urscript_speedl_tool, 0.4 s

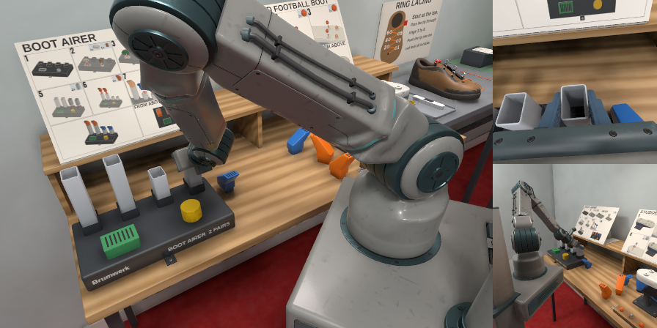R -172 464 715, -41 61 68, 86 0 51, 35. Base. Camera 603, -3 56 83, 100 5 0

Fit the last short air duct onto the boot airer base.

speedl(in_tool([-0.019, 0.000, 0.016, 0.00, 0.00, 0.00]), a=5)
rq_move(203)
set_base([0.000, 0.000, 0.000])
